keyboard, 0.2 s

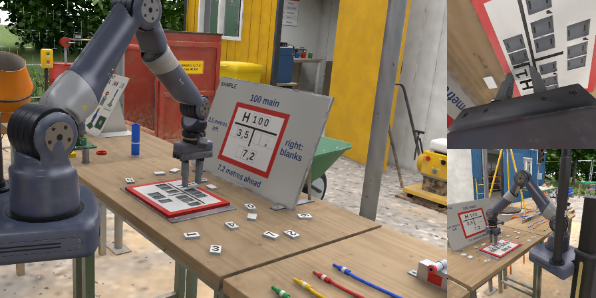R -68 444 1367, 0 100 0, -79 0 -61, 35. Base. Camera 486, 1 24 97, 100 -6 0

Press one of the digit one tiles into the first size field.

> f4 s1 x35
